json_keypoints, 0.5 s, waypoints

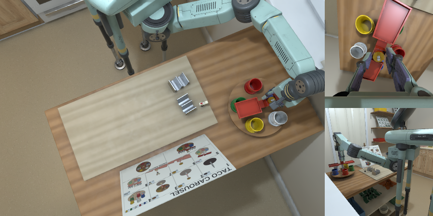R 765 154 193, -1 0 -100, -100 2 1, 38. Base. Camera 646 -304 1120, -13 11 -99, 62 78 0
{"arm": {"points": [766.3, 154.9, 313.4, 794.2, 153.7, 193.1, 736.0, 155.0, 193.7]}, "base": [0.0, 0.0, 0.000]}

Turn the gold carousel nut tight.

{"arm": {"points": [765.1, 156.5, 313.9, 779.3, 180.6, 193.7, 750.2, 130.0, 194.2]}, "base": [-0.6, 0.1, 0.000]}
